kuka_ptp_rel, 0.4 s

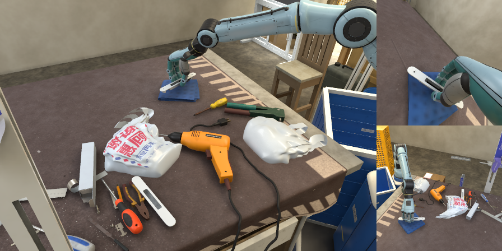R joints 97 39 5 64 -15 33 23, 119 -905 54, -1 -5 -100, -36 -93 5, 22, tips 18 35 148, 25 74 149, 5 74 149, -15 73 145, -33 71 130. Camera 1077 -539 627, -74 -25 -62, -32 95 0

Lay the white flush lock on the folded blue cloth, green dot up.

PTP_REL {A1 0.00, A2 0.11, A3 0.44, A4 0.33, A5 -0.40, A6 -0.85, A7 0.47}
GRIP(6.7)
